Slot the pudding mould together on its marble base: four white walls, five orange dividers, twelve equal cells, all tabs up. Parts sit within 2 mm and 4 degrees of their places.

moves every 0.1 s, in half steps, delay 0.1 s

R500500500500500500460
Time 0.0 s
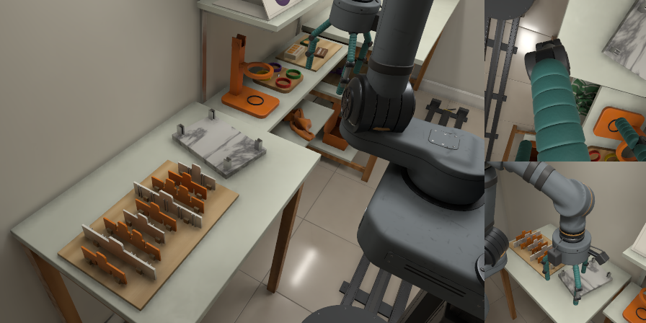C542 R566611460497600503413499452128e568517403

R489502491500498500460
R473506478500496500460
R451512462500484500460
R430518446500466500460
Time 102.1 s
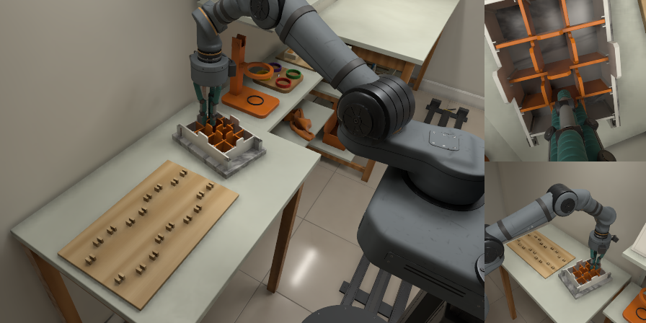C542 R487662480501600500475500403013e521562440

hold
hold
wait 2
R500482500
R500464500
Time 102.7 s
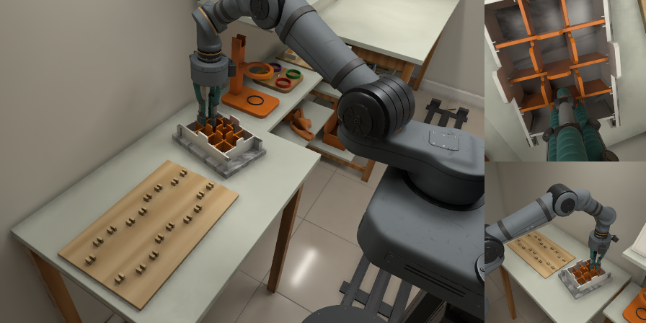C542 R487662480501600500475500403018e521562440

R500452500
R501450498
R506446494502500501500
R514446490504500505540
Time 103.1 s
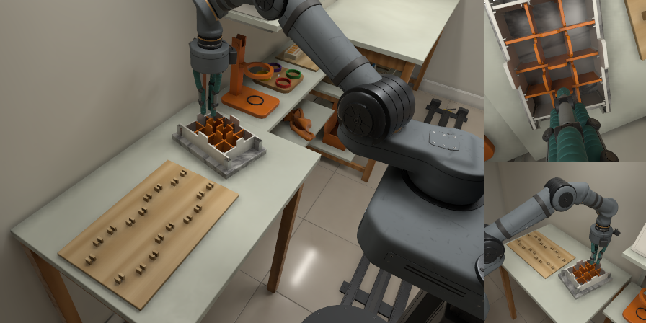C542 R487651480500600501475501403018e523556439

R521448482510500514540
R526450478516500520540
R526452474521500523540
R529454473521500523540
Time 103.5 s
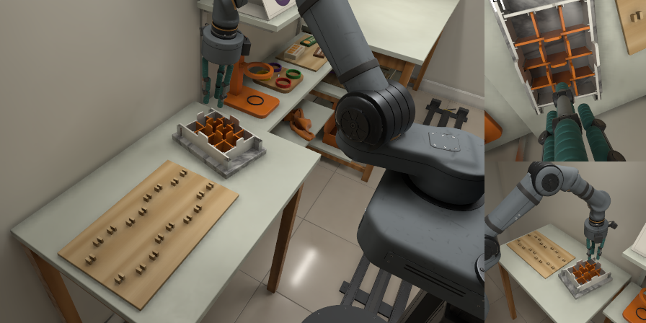C542 R491641477490599508475506403032e530541429

R530454471521500523540
R530456474520500520540
R526466478515500514540
R518478486509500508540
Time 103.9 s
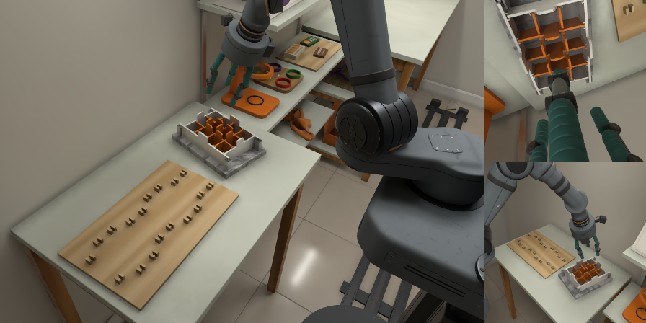C542 R497631471473593525473518405067e542527412

R509490494502500504540
R503498499500500500540
R502502501498500499534
R500502500
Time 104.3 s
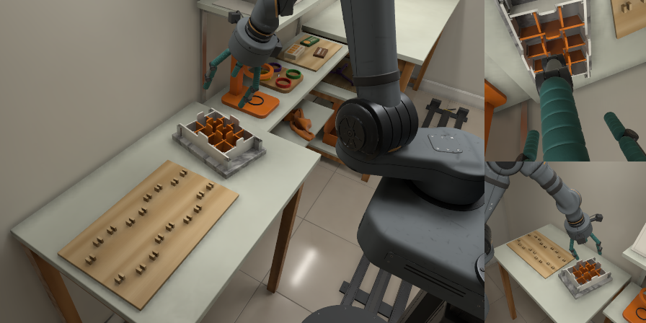C542 R500628469469590529472521406103e546524407

hold
hold
hold
hold
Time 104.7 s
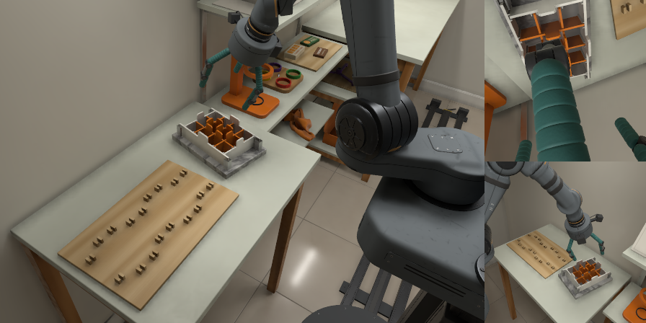C542 R500628469469591529472520406128e546524408

hold
hold
hold
hold
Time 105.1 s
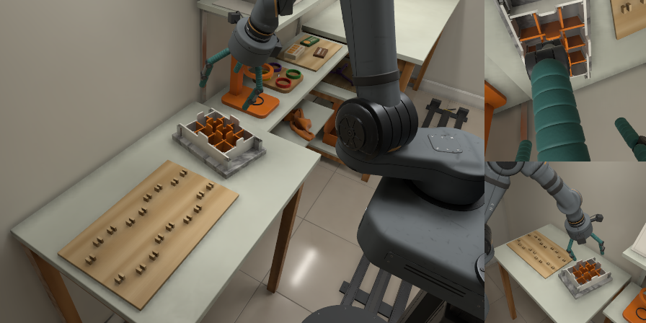C542 R500628469469591529472520406128e546524408

hold
hold
hold
hold
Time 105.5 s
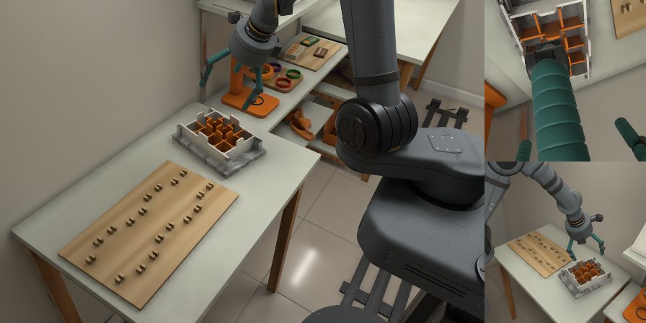C542 R500628469469591529472520406128e546524408

done
